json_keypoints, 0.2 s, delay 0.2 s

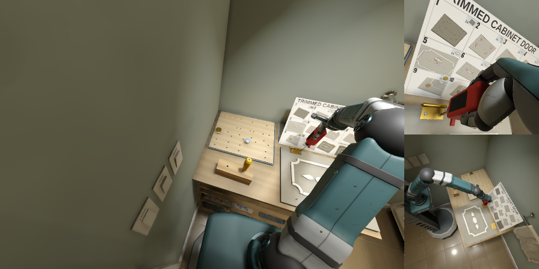R 654 -234 197, -5 10 -99, 87 -48 -9, 36, tips 5 19 123, 19 67 125, 6 73 125. Base. Camera 13 194 816, 60 18 -78, 28 -96 0
{"arm": {"points": [660.6, -245.9, 316.3, 629.9, -220.7, 199.6, 679.0, -247.4, 194.4], "thumb": [4.7, 19.0, 122.8], "index": [19.0, 67.0, 124.8], "middle": [6.0, 73.3, 125.1]}, "base": [0.0, 0.0, 0.000]}

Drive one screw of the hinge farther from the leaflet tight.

{"arm": {"points": [663.4, -238.3, 320.7, 635.1, -223.5, 203.2, 672.8, -240.4, 199.3], "thumb": [29.8, 63.2, 104.5], "index": [19.7, 40.8, 113.9], "middle": [5.0, 60.8, 122.0]}}
